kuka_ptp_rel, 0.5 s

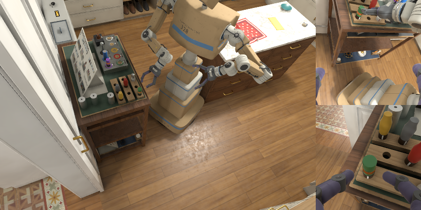R joints 51 1 -73 85 22 -93 148, 534 -50 1007, 73 -14 -67, -19 -98 0, 42, tips 0 -29 146, 0 29 147. L joints 55 68 -28 129 -73 18 -150, 354 222 1148, 26 -69 -67, -61 -66 44, 126, tips 0 75 146, 0 -74 147. Torso joints 589. Base. Camera 1260 525 2224, -45 -28 -85, -63 77 8

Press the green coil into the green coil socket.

R: PTP_REL {A1 -1.13, A2 -4.05, A3 3.27, A4 -14.15, A5 -0.61, A6 9.21, A7 0.08}
R: GRIP(39.3)
R: SET_thumb({thumb_x 0.0, thumb_y 2.3, thumb_z -0.6})
R: SET_index({index_x 0.0, index_y -2.2, index_z -0.3})
L: PTP_REL {A1 0.02, A2 0.00, A3 0.01, A4 0.07, A5 0.00, A6 -0.02, A7 0.07}
